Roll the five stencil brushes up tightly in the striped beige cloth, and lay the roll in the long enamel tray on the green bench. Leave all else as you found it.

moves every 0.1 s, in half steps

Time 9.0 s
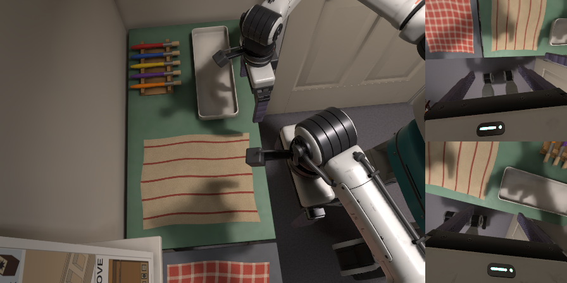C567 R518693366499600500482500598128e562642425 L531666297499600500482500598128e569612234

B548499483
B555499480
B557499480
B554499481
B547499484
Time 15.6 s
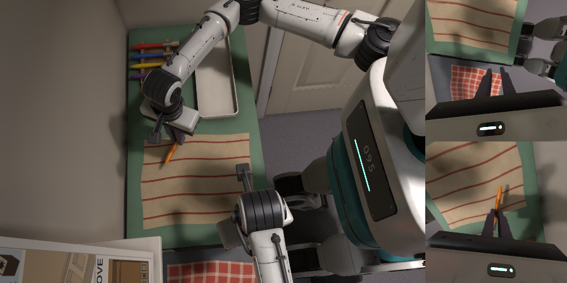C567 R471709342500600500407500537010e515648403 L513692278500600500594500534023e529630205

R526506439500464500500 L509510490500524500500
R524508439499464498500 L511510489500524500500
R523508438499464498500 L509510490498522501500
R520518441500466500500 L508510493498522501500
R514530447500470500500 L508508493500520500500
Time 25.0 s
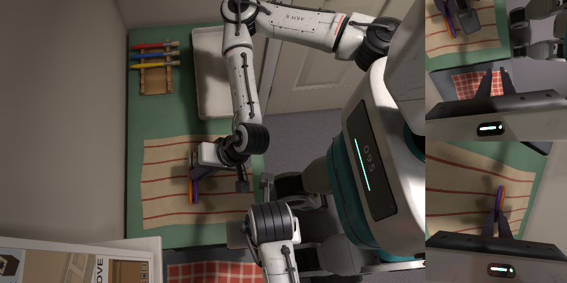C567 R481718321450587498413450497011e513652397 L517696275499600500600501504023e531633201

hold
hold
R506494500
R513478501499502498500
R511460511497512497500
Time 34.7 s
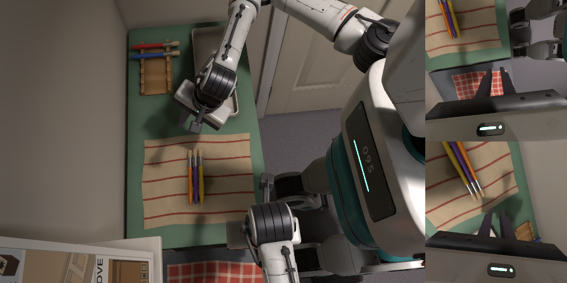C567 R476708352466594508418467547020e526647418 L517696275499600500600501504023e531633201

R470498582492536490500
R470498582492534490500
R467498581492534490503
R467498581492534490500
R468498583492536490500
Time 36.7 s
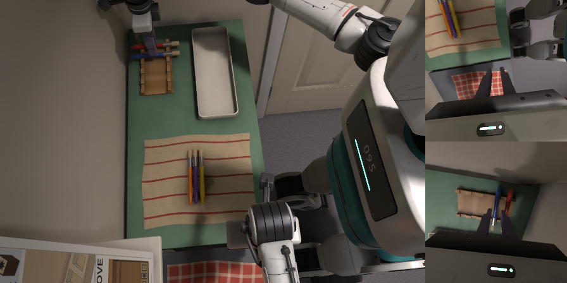C567 R450709419500600500492500600026e525646416 L517696275499600500600501504023e531633201

hold
hold
R500514500
R500528500
R500534500
R500530500
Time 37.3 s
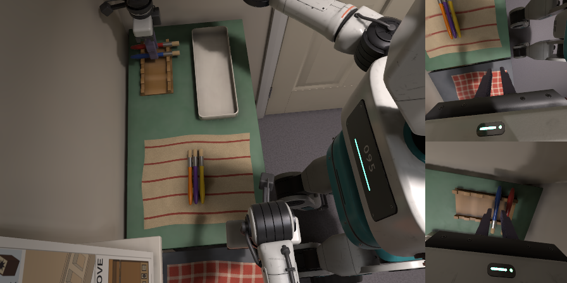C567 R450713419500600500492500600026e525648416 L517696275499600500600501504023e531633201

R500518500
hold
hold
R500500500500500500483
hold
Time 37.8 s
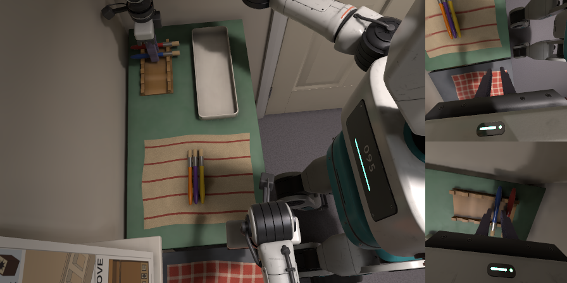C567 R450716419500600500492500600025e525649416 L517696275499600500600501504023e531633201

hold
hold
hold
hold
R500478500501498502497
R502456495503492503497
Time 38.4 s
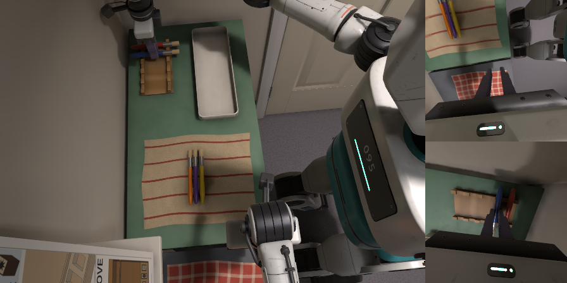C567 R450713419499600500491500600012e525648417 L517696275500600500600500504023e531633201

R510446475507480506497
R520454452507470508497e527478532
R529476435508466510497
R533496423508464510497
R535506418507464508497
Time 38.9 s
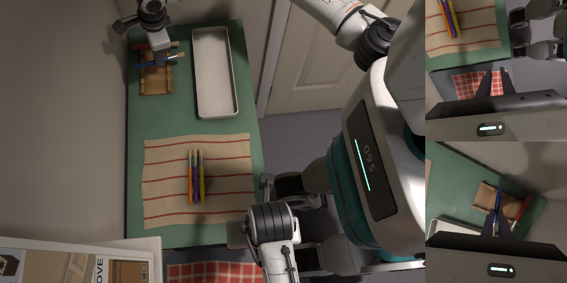C567 R456705403489599507463490592012e533645425 L517696275500600500600500504023e531633201

R536506415507464508497
R537506417508464510497
R534506416508464510497
R534506416508466510497
R534506416507464508497
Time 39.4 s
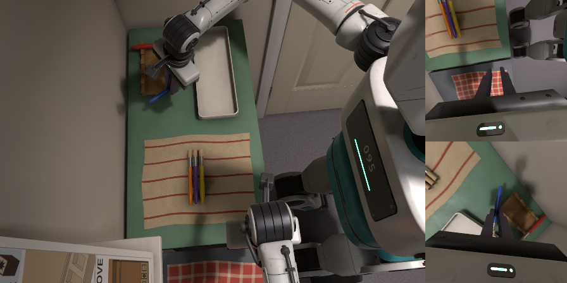C567 R466707380477597510437477574012e535647426 L517696275500600500600500504023e531633201

R535506418509464507497e488496492
R534506416510464509497
R534504416508464510505
R534504416508464510500
R534504416508466510500
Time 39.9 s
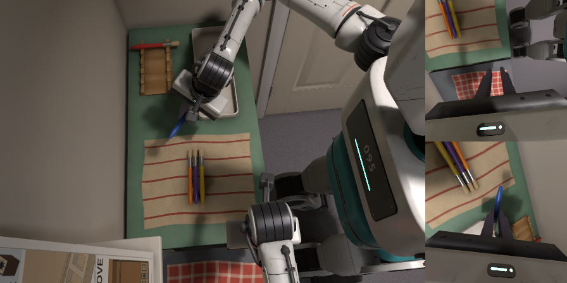C567 R475708358465593509419465546012e530647422 L517696275499600500600501504023e531633201

R536504415508466510500
R536504415508464510500
R533504414508464510500
R533506414510464509500e458500446
R536508415510464509500
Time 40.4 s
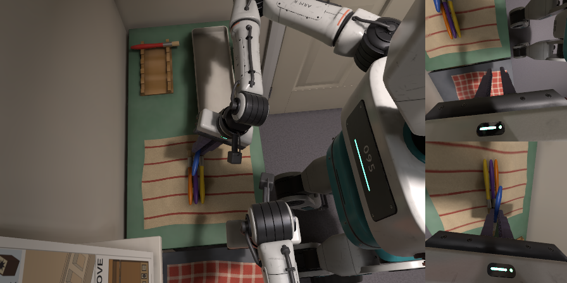C567 R485710334454589503412454514012e519649409 L517696275499600500600501504023e531633201

R530514418507466508500
R525526426505472507500
R512538453504482505500
R499540481
R496526495
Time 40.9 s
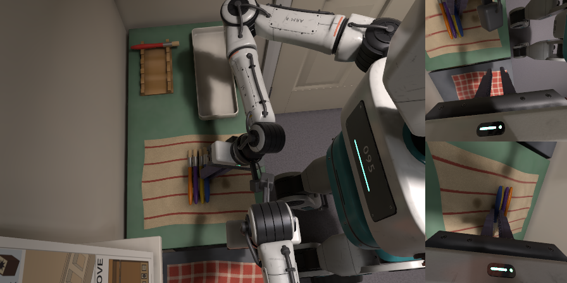C567 R489718321450587499413450496012e513654396 L517696275499600500600501504023e531633201

hold
R500502500
hold
hold
R500500500500500500510
R500500500500500500506
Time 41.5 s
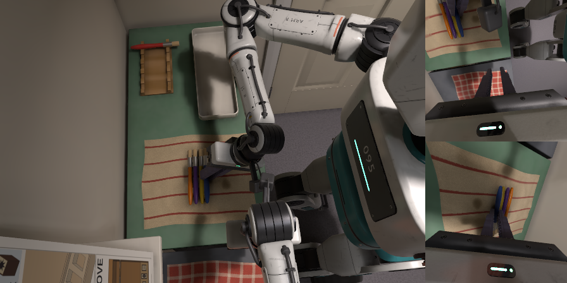C567 R489718321450587498413450497012e513654397 L517696275499600500600501504023e531633201

hold
hold
hold
hold
R503496501500502500500
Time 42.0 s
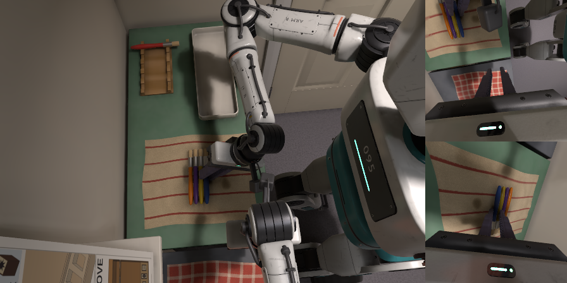C567 R489718321450586498414450497018e513654397 L517696275499600500600501504023e531633201

R509480501499504498500
R510462509497510497500
R501454532495520493500
R487460556493530492500
R474478577492534490500e531484559
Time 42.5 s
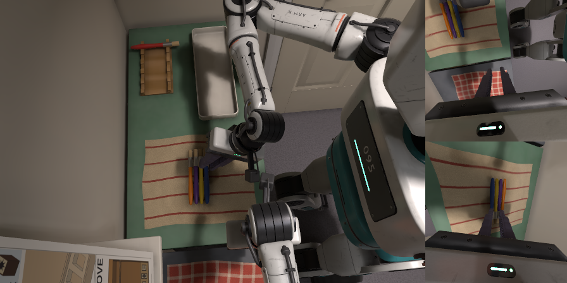C567 R489709328454589502412454511018e515651401 L517696275499600500600501504023e531633201

R465492588492536490503e541486572
R463498594492536490500
R465498593492534490500
R464498591492534490500
R464498591490536491500
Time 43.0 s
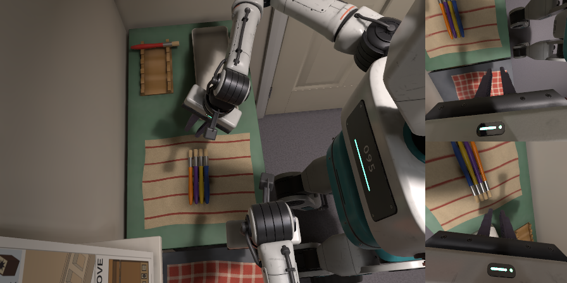C567 R479708352464593508417464543021e527649418 L517696275499600500600501504023e531633201

R465500588490536491500
R466498590492534490500
R466498590492534490500
R466498590492536490503e522492517
R465498588492536490500e516488513
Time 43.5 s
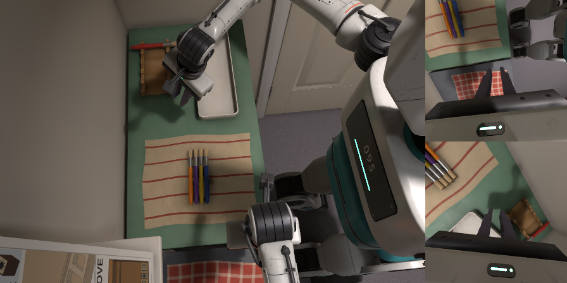C567 R470707377477597509434477571021e536648427 L517696275499600500600501504023e531632201

R465498588492534490500
R465498588492534490500
R465496588493536492500
R465498588493534492500
R465498588492534490500
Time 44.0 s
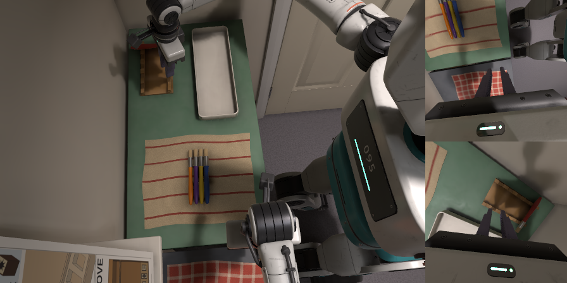C567 R462707399487599507456488589024e537647427 L517696275499600500600501504023e531633201

R465498586492536490500
R464496585493534492500
R465496582495532491500
R469500574495530493500
R476512554498520494500
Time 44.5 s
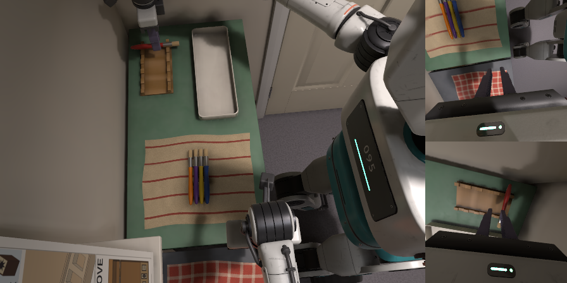C567 R452706423499600500489500599024e527646419 L517696275499600500600501504023e531633201

R484518536499510498500
R491512516
R496504506
R498500501503500501500
hold
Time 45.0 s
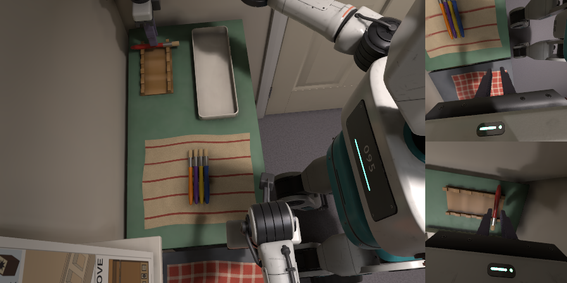C567 R450709428500600499493501600024e523646415 L517696275499600500600501504023e531633201

hold
hold
R500502500
R498514501
R498528501
R497532499
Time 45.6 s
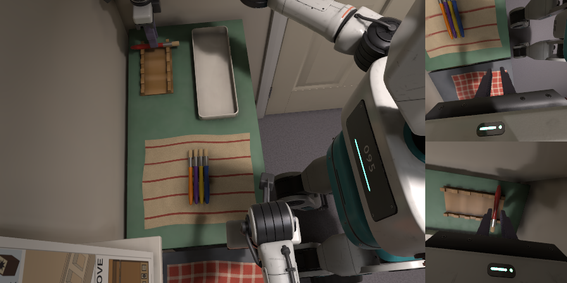C567 R449712428500600500493500600024e523647415 L517696275499600500600501504023e531633201

R499528498
R499516498
R500506500
hold
R500500500500500500485
hold
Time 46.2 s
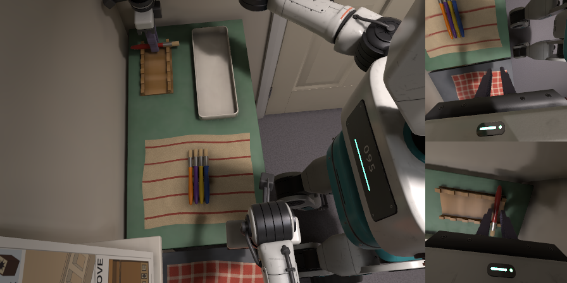C567 R449716428500600500493500600024e523649414 L517696275499600500600501504023e531633201

hold
hold
hold
hold
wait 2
R500476500500496500500e501484502
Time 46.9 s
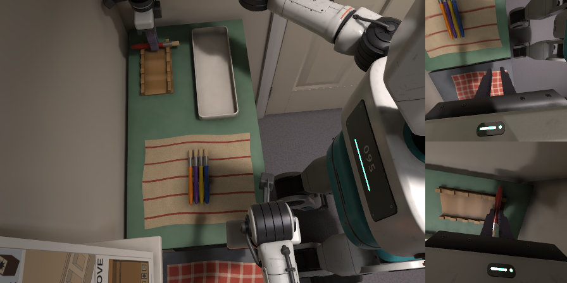C567 R449715428500600500493500600013e523649414 L517696275499600500600501504023e531633201

R500454496503492501500e511474511
R510450477504482505500
R521460453507474508500
R531474435508468510500
R536492420507466508500
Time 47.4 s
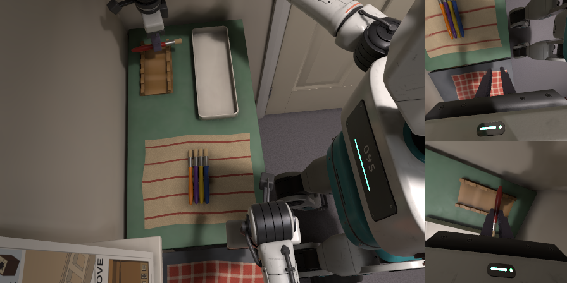C567 R454705417492600506471492595013e532645424 L517696275499600500600501504023e531633201

R539504412507464508500
R540506410507464508500
R540506410507464508500
R539506408507464508500e512500508
R538506408508464510500e506498504
